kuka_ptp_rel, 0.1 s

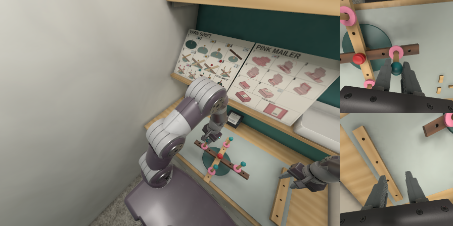R joints 12 23 32 81 0 44 0, 482 -278 180, 1 0 -100, 22 98 1, 39. L joints -11 18 25 106 0 30 -3, 407 122 168, 0 0 -100, 24 97 0, 24. Torso joints 801. Base. Camera -1 54 814, 47 46 -75, 70 -72 0

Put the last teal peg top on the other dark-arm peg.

L: PTP_REL {A1 -0.03, A2 0.08, A3 0.13, A4 0.05, A5 -0.01, A6 -0.26, A7 0.04}
L: GRIP(0.0)
